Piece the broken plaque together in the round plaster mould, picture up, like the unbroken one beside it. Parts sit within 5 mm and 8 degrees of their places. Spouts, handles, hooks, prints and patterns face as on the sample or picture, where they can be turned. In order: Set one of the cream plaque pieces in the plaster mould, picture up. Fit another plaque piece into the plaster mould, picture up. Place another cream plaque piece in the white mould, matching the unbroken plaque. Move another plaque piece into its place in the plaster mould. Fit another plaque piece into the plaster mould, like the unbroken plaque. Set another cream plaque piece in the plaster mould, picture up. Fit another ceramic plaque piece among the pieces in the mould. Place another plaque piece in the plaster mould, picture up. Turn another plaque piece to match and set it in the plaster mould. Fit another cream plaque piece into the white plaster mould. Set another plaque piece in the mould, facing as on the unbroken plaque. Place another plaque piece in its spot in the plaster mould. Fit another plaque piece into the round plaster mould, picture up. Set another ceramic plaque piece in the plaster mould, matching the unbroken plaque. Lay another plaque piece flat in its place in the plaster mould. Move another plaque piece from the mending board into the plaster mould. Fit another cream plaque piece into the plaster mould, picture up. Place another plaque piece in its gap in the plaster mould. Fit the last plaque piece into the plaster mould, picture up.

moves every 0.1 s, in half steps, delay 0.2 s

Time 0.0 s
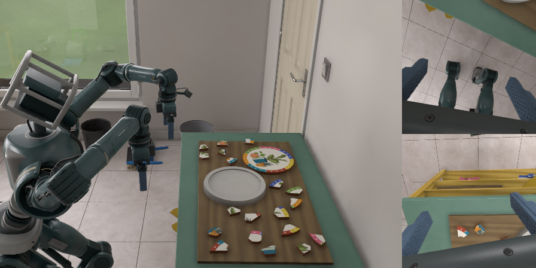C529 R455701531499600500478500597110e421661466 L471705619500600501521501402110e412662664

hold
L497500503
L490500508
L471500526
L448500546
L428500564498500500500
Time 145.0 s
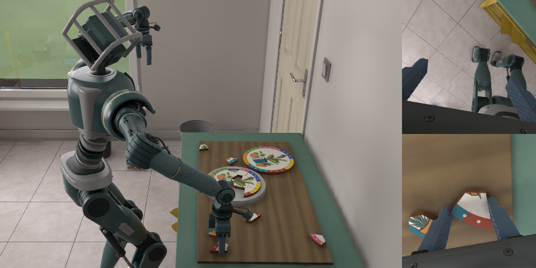C529 R520763525500600500503500400050e461664511 L436672735500600500549500413110e369646756

R504442516500488500500e475492495
R508458541500464500500e492504498
R513480566500440500500
R516494589500422500500
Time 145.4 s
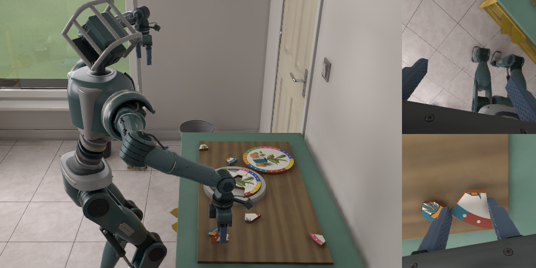C529 R521753528500600500511500401050e457662511 L436673735500600500549500413110e369646756

R518500601501412502500
R519500606500408500500
R519500606500406500500
R519500606500406500500
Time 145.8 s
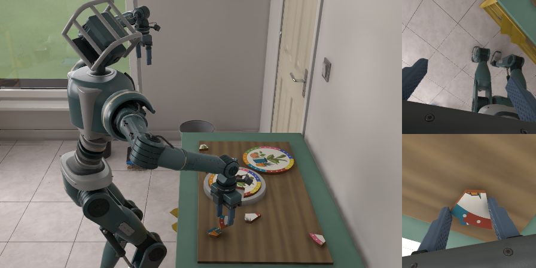C529 R524752548500600500567500426050e464665512 L436672735500600500549500413110e369646756

R520500605500408500500
R520500608500408500500
R518500604500410500500
R517502595500414500500
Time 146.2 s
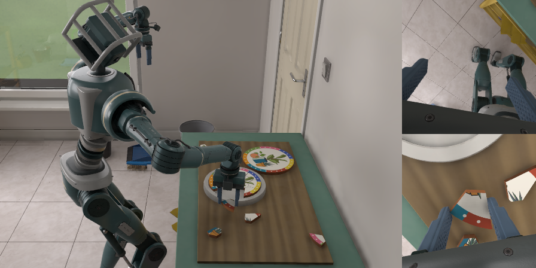C529 R528752571500600500599500488050e478672518 L436672735500600500549500413110e369646756

R516506580500428500500e555528547
R510510556500452500500e540512535
R506510528502474499500e519504519
R503508510502490499500e506504506
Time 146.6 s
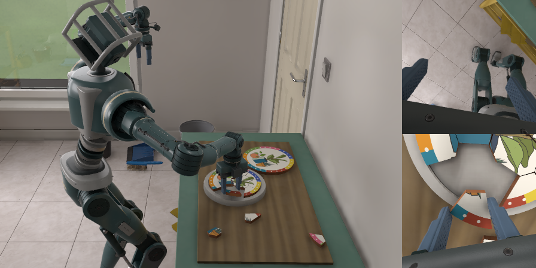C529 R532753591500600500589500546050e492680528 L436672735500600500549500413110e369646756

R498504501500498500500e501504502
hold
hold
hold
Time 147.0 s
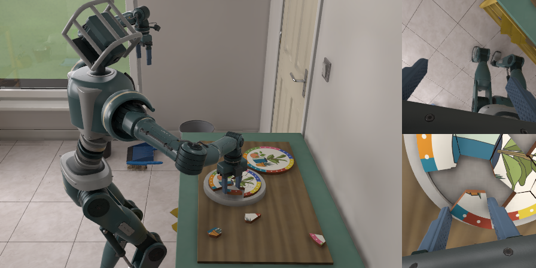C529 R532754593500600500585500553050e495681530 L436673735500600500549500413110e369646756

R501504497
R501508497
R501512497
R500512500
R500510500
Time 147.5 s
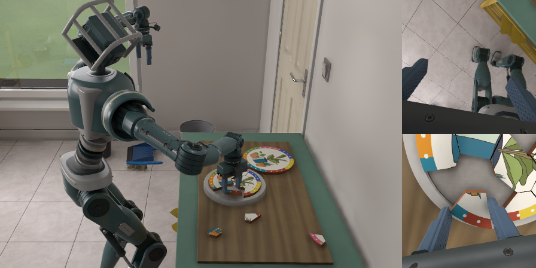C529 R532755593500600500585500552050e495681530 L436672735500600500549500413110e369646756

R500510500
R500510500
R500510500
hold
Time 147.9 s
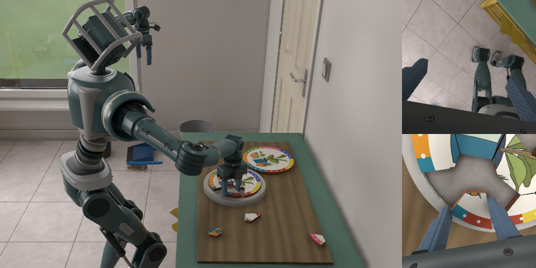C529 R532757593500600500585500552050e495682531 L436672735500600500549500413110e369646756

hold
hold
R500500500500500500510
R500500500500500500505
hold
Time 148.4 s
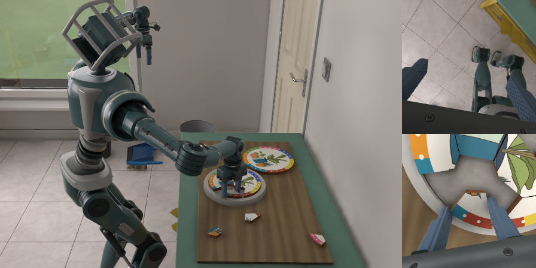C529 R532759593500600500585500553050e495682531 L436672735500600500549500413110e369646756

hold
R500494500
R500484500
R498476505500498500500
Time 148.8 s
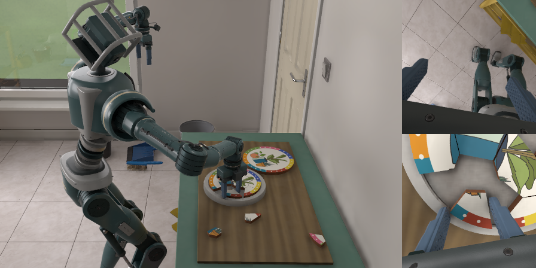C529 R532759593500600500585500553055e495682531 L436672735500600500549500413110e369646756

R496470514500494500500
R490474540500486500500
R479488575498474501500
R473498606498464501500
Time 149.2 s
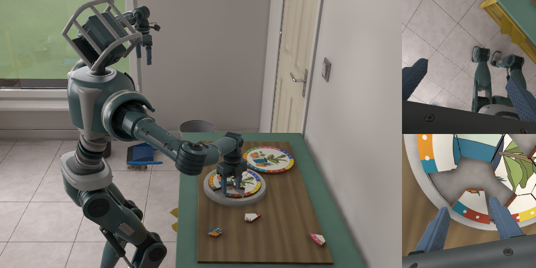C529 R532754594500600500584499554055e495682531 L436672735500600500549500413110e369646756

R467500625500458500500
R464500631500454500500
R463500629500454500500e550518605
R464500631500454500500
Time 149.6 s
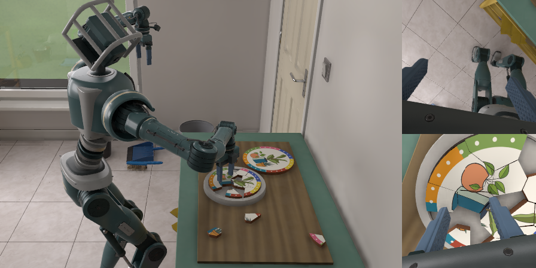C529 R526752616500600500567500574055e505687544 L436672735500600500549500413110e369646756

R463500634502452499500
R462500632502454499500
R464500631500454500500
R464500631500454500500
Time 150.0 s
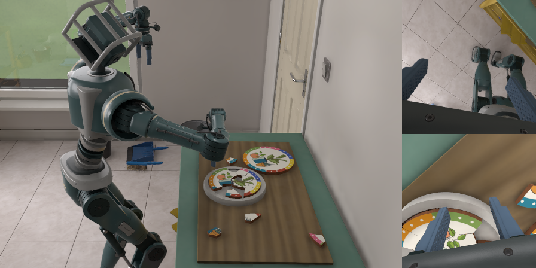C529 R518752645500600500537500593055e515691570 L436672735500600500549500413110e369646756

R462498632500454500500
R466500626502456499500
R471504614502460499500
R478506585500470500500
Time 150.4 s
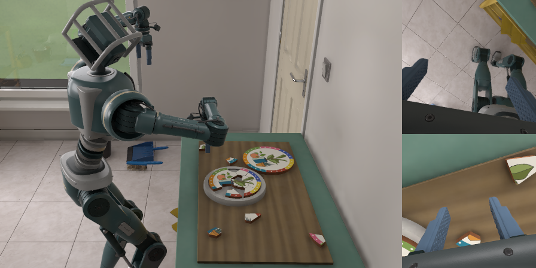C529 R510752674500600499502501600055e515693599 L436672735500600500549500413110e369646756

R485508552501482502500
R494508522503492501500
hold
R501500502
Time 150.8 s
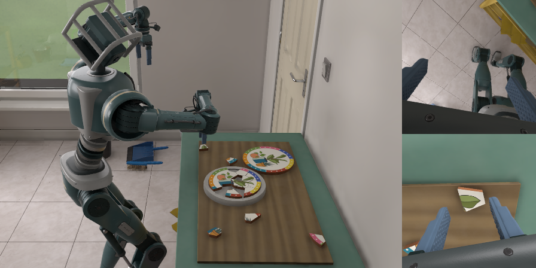C529 R505753692500600499480501598055e508692618 L436672735500600500549500413110e369646756

R500500500500500500500
R500500500
R502508499500500500496
R504524498
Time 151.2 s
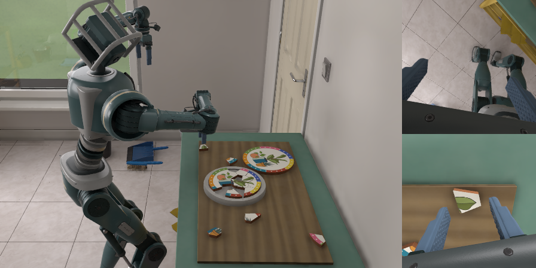C529 R504754694500600500477500597055e508693619 L436672735500600500549500413110e369646756

R501534497500500500494
R501536497
R502528499500500500497
R500518500
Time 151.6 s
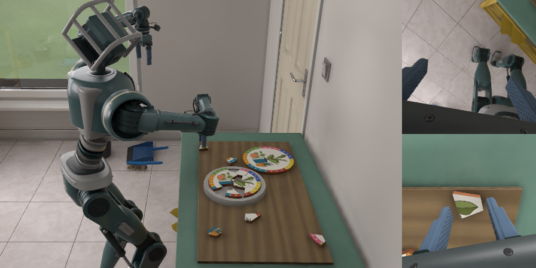C529 R504759693500600500478500597048e508695619 L436672735500600500549500413110e369646756

R500508500
R500504500
hold
R500500500500500500487
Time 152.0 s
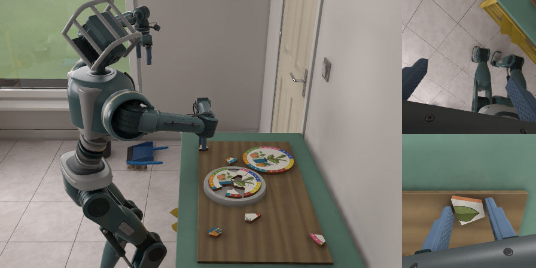C529 R505763693500600500478500597045e507697619 L436672735500600500549500413110e369646756

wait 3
R500500500500500500492
hold
hold
R500488500
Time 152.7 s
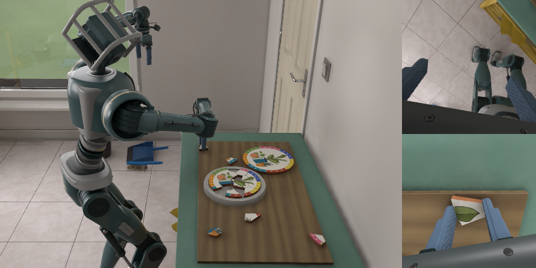C529 R505763693500600500478500597038e507697619 L436672735500600500549500413110e369646756

R502474499
R503454494500502500500
R508442485500504500500
R520456457500510500500
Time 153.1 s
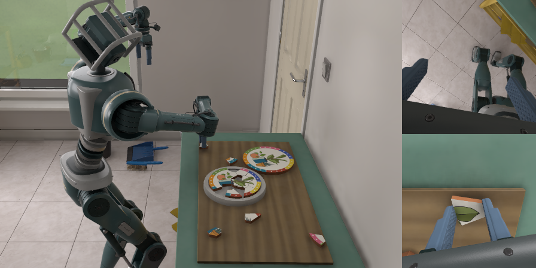C529 R505759693500600500478500598038e507696619 L436672735500600500549500413110e369646756

R536480428500518500500
R549494405500524500500
R554498394500526500500
R555500388498528501500
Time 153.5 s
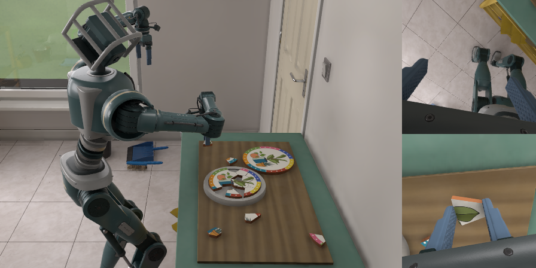C529 R511751681500600500488500599038e513691609 L436672735500600500549500413110e369646756

R554500386498528501500
R555502388500528500500
R557502387500528500500
R555500388498526501500
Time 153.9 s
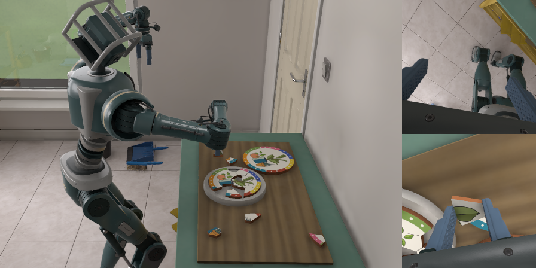C529 R523751656500600500509500600038e516690585 L436672735500600500549500413110e369646756

R554500389498526501500
R550504398500526500500
R544506413500522500500
R530508443500514500500
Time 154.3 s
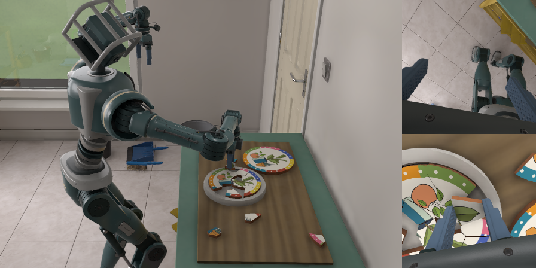C529 R535751632500600500530500596038e513688563 L436672735500600500549500413110e369646756

R516510471500508500500
R505508488
hold
hold
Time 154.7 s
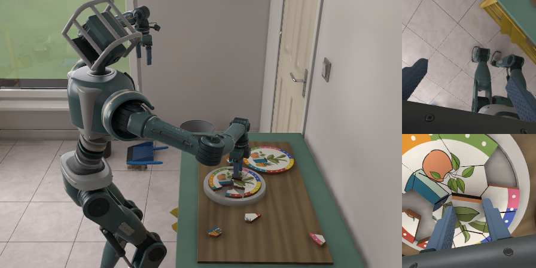C529 R541753621500600501539500592038e510687553 L436672735500600500549500413110e369646756

hold
hold
R500500500
R500500500500500500540
R500494500501498502540
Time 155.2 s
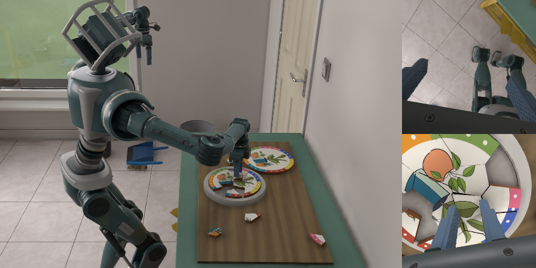C529 R541753621500600500539500592030e510687553 L436672735500600500549500413110e369646756

R500484500501492506540
R502458499503482514540
R503430496507470521540
R503416496506464524540
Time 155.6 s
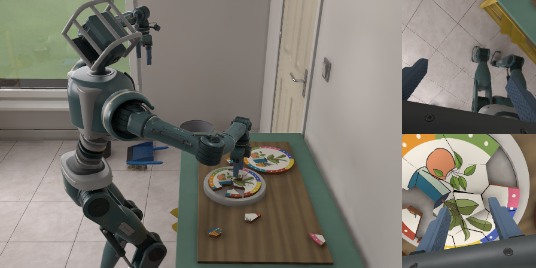C529 R541750621496600501535500594058e510687553 L436672735500600500549500413110e369646756

R503418496503464526538
R502438499502474521500
R502464499502486512500
R500486500500494504500
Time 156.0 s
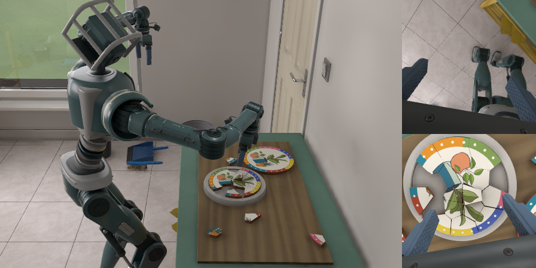C529 R541733620478597502509500600094e512682556 L436672735500600500549500413110e369646756

R500496500
hold
hold
R500508500499502498460
R498516501499506494460
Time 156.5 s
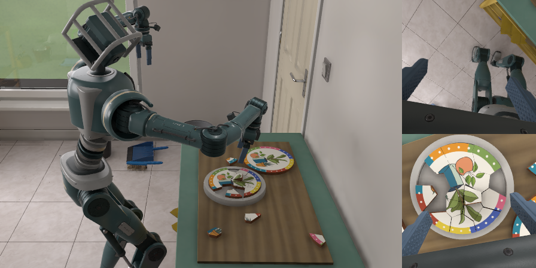C529 R541730620474597502505500600110e513681558 L436672735500600500549500413110e369646756

R496536502499514485460
R496554505498522476461
R496562505496524472500
R496558505495524473500
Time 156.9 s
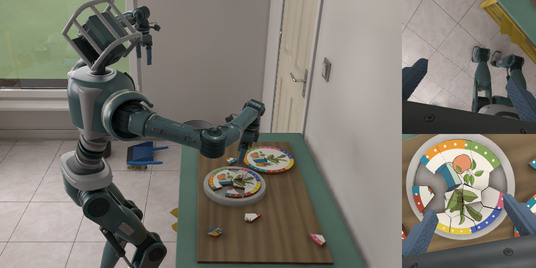C529 R541734620480598502510500599087e512682556 L436672735500600500549500413110e369646756

R497542504497516481500
R499522503499508489500
R500508500
hold
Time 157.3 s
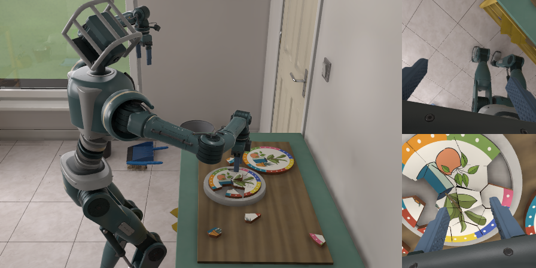C529 R540746621498600501526500596057e510685553 L436672735500600500549500413110e369646756

R500500500
hold
R500498500501500502540
R500488500501500506540
R501470497502502512540
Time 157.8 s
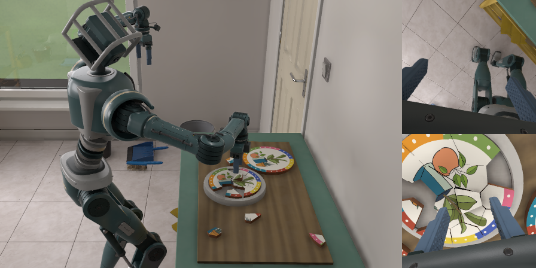C529 R540747621500600500528500596057e510686553 L436672735500600500549500413110e369646756

R503442496506500524540
R504424495509500534532
R504434498508500527500
R502460499505500518500
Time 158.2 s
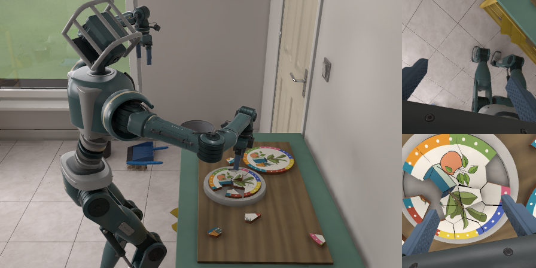C529 R541738621487599504528500596091e510684553 L436672735500600500549500413110e369646756

R500482500
hold
R500500500500500500500
hold
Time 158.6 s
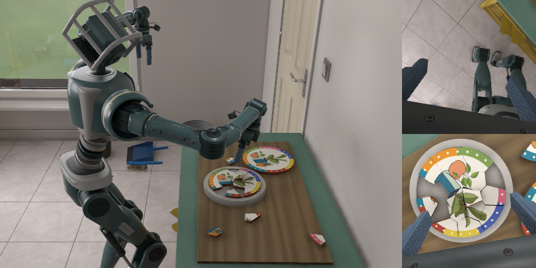C529 R541730621475597507528500596110e512682555 L436672735500600500549500413110e369646756

R500502500500502500460
R500502500499506498460
R499500498498516496460
R501500497497536495460
R501500497495558491466e487492471
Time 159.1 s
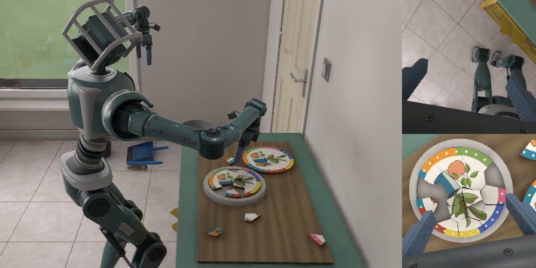C529 R541730621476597508532500595093e512682555 L436672735500600500549500413110e369646756

R499500498493574488500
R501498497491584487500
R501500497488586491500
R499504498486586491500
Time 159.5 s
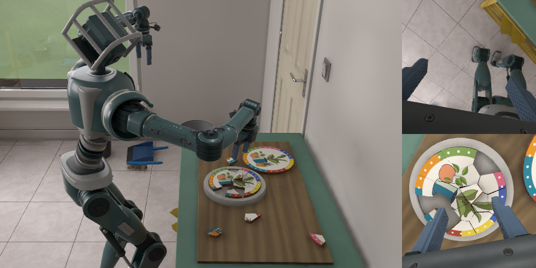C529 R541730620488599511571500570057e509680550 L436672735500600500549500413110e369646756

R498516496484588495500
R500530496483588498500
R500550496485586501500e510510522
R500562496486586503500e509512520
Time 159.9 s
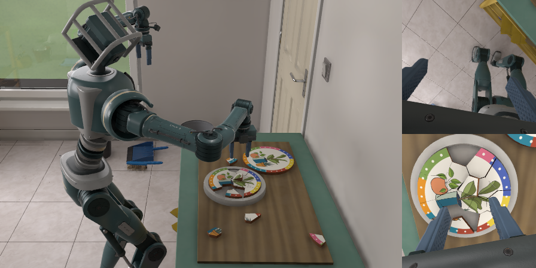C529 R541732619499600504599501511055e509680549 L436672735500600500549500413110e369646756

R499562498486580503500
R499552498488568504500
R499532498493546504500
R499516498496524502500
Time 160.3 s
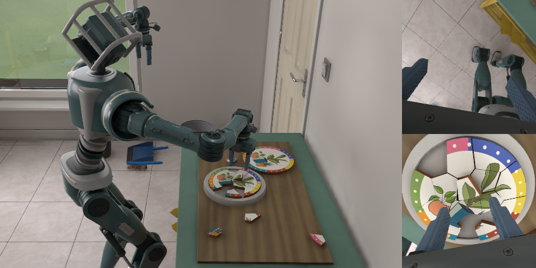C529 R541745619495600493587501451055e511684554 L436673735500600500549500413110e369646756

R500506500498510501500
hold
hold
hold
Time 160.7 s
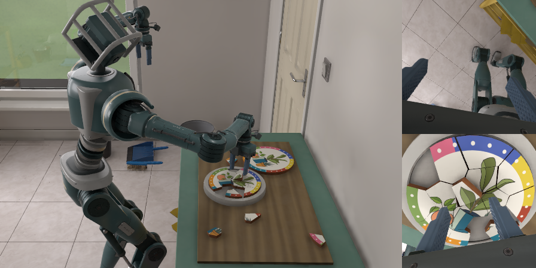C529 R541749618492599492577501436055e511686556 L436672735500600500549500413110e369646756

hold
R500498500
R500490500
R500478500502500499500
R500472500504500495500
R500472500508500493500
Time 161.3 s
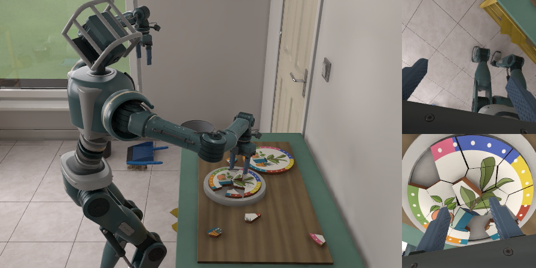C529 R541747618492599492577501437055e511685556 L436672735500600500549500413110e369646756

R500482500510500490500
R500494500510500490500
R500500500506500494500
hold
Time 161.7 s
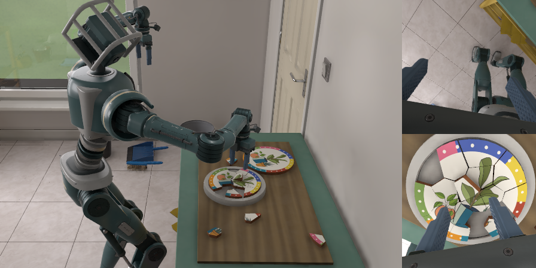C529 R541742618499600498577500437055e510683552 L436672735500600500549500413110e369646756

hold
R500502500500494500497
R498502501498484501500
R498500501498462501500
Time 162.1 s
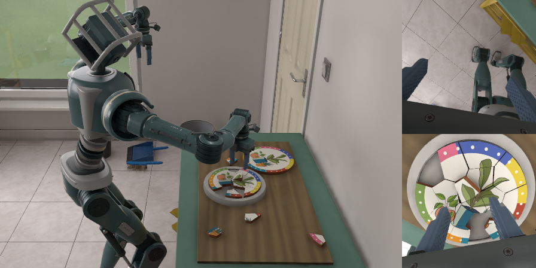C529 R541742618500600500578500437053e509683550 L436672735500600500549500413110e369646756

R497500504496440502500
R496500505496426502500
R497500506496418502500
R497500506496412500500
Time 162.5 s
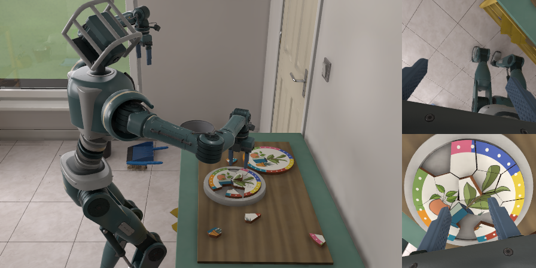C529 R540742619499600498595500467052e510683551 L436672735500600500549500413110e369646756

R498500505496412500500
R496498505496412500500
R496500505496412497500e502488499
R497502506496414497500
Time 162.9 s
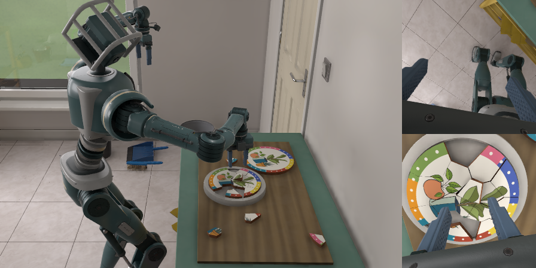C529 R540742620501600496595500532052e510683553 L436672735500600500549500413110e369646756

R498506505496416497500
R497520504496420497500
R496532502499432498500
R496528502499454498500
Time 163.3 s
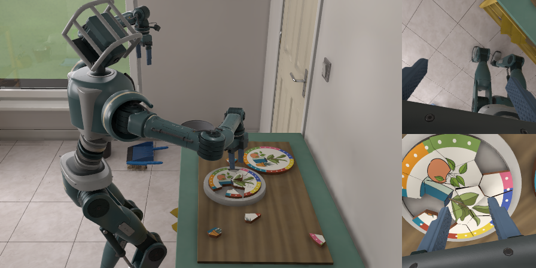C529 R539743621507600496556500583052e511682553 L436672735500600500549500413110e369646756

R498518501499476498500
R499510503
R500504500
hold
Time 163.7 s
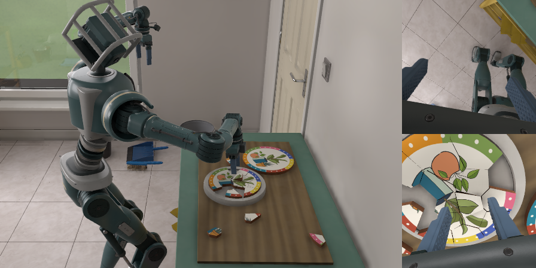C529 R538749622509600498528500596052e510684552 L436672735500600500549500413110e369646756

hold
R504510498504498498497
R507520496505496497500
R510524497
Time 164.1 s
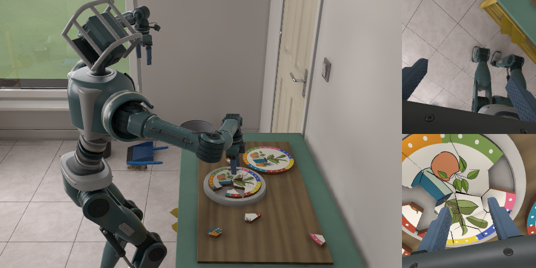C529 R539749622509600498528499596052e510684552 L436672735500600500549500413110e369646756

R510524497502500499496
R506518499
R504512500
R503506501
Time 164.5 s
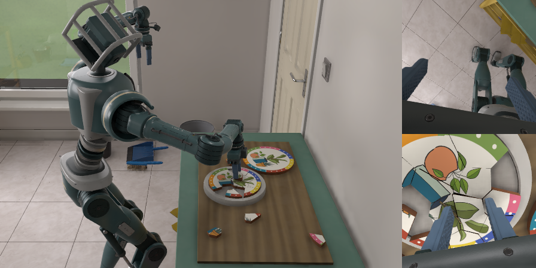C529 R540754621510599500527497596045e509686551 L436672735500600500549500413110e369646756

hold
hold
R500500500500500500487
hold
hold
